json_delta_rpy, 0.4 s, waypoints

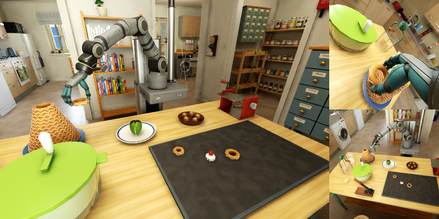R 371 -459 221, 0 1 -100, 46 -89 -1, 56, tips 13 5 105, 18 73 106, 3 73 105. Base. Camera 1023 -360 433, -84 36 -41, 39 92 -1

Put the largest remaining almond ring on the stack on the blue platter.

{"arm": {"position": {"x": -44.2, "y": -100.3, "z": 12.7}, "rotation": {"roll": -0.5, "pitch": 0.0, "yaw": -8.9}, "grip": 0.51, "thumb": {"thumb_x": 1.0, "thumb_y": 17.6, "thumb_z": -1.3}, "index": {"index_x": -1.1, "index_y": -11.2, "index_z": -0.5}, "middle": {"middle_x": 0.0, "middle_y": -5.2, "middle_z": -0.7}}, "base": {"forward": 0.0, "left": -0.2, "turn_left": 0.0}}
